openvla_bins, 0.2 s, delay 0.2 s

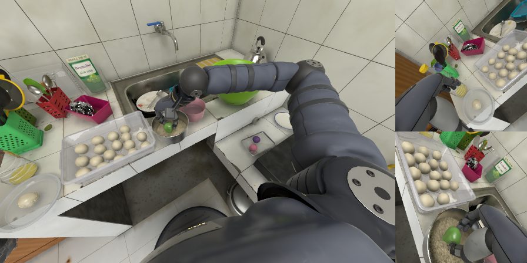R -108 -32 508, 2 59 81, -92 -30 24, 29, tips 21 26 125, 21 66 126, 4 73 126, -10 37 59, -21 38 54. L -432 109 187, 0 62 79, 41 72 -56, 96, tips 15 12 123, 21 -106 124, 4 -106 125, -13 -107 122, -28 -104 102. Head -24 52. Camera 637, 0 -62 -79

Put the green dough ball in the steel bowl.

130 130 138 144 134 124 74 128 128 128 128 128 128 128 128 128 128 128 128 128 128 128 128 128 128 128 128 128 255 128 128 128 128 128 128 128 128 128 128 128 128 128 128 128 128 128
